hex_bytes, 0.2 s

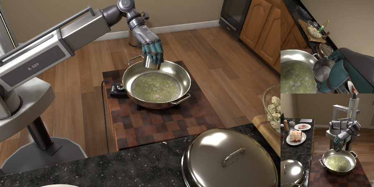R 55 520 765, 12 96 -24, 66 -26 -71, 72, tips 15 2 123, 21 91 122, 4 89 123, -12 84 120, -28 84 106. Camera 737, 0 69 73, 100 0 0

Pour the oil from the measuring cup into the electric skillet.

7F07ED80C8BD9748A161D800800800800800800800800800800800800800800800
